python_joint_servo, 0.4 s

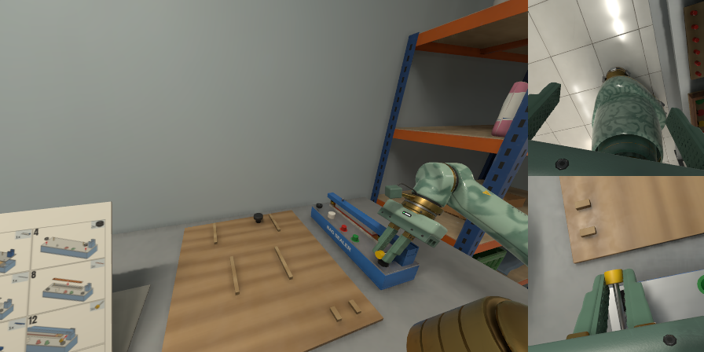R joints 131 133 -85 117 -112 134 63, 248 -503 101, 26 46 -85, 87 -49 0, 16. L joints 56 97 -29 144 142 -114 117, 331 350 63, -7 -1 -100, 49 -87 -3, 110. Torso joints 151. Base. Head -46 20. Camera 223 -67 421, 65 -67 -35, -72 -70 0
right.servo_j([2.292, 2.326, -1.490, 2.037, -1.958, 2.345, 1.105])
right.gripper.move(0.016)
left.servo_j([0.984, 1.696, -0.506, 2.510, 2.472, -1.989, 2.046])
left.gripper.move(0.110)
torso.move(0.151)
base.move(0.000, 0.000, 0.000)
head.move(-0.799, 0.355)

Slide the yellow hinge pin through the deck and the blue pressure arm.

right.servo_j([2.279, 2.329, -1.493, 2.023, -1.960, 2.338, 1.085])
right.gripper.move(0.000)
